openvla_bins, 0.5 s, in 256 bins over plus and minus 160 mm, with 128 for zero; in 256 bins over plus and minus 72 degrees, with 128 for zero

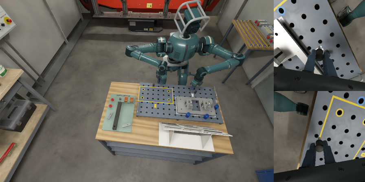R 221 -89 1241, 3 58 82, 40 74 -54, 19. L 512 -30 1187, 3 58 82, 78 -53 34, 19. Base. Camera 1915, -3 -57 -82

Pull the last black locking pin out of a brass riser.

125 134 146 128 128 128 0 126 136 147 128 128 128 0 128 128 128
